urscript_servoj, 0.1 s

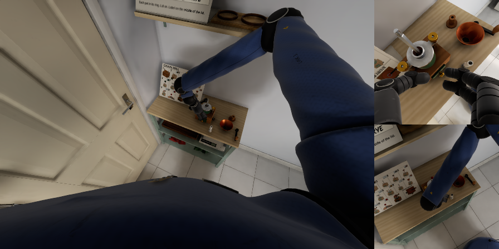R joints 93 3 -128 100 -76 -20 -13, 714 -29 151, 31 -35 -88, -90 -41 -15, 27, tips 0 -26 158, 15 25 160, -15 24 160. Torso joints 928. Base. Camera 126 7 928, 51 7 -86, 13 -99 0
servoj([1.6150, 0.0507, -2.2348, 1.7380, -1.3246, -0.3435, -0.2253])
rq_move(209)
set_thumb([0.000, -0.026, 0.158])
set_index([0.015, 0.025, 0.160])
set_middle([-0.015, 0.024, 0.160])
set_torso([0.928])
set_base([0.000, 0.000, 0.0000])

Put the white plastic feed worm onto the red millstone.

servoj([1.6035, -0.0529, -2.3344, 1.7829, -1.3966, -0.4064, -0.3896])
set_thumb([0.000, -0.025, 0.158])
set_index([0.015, 0.025, 0.159])
set_base([0.000, 0.000, 0.0005])
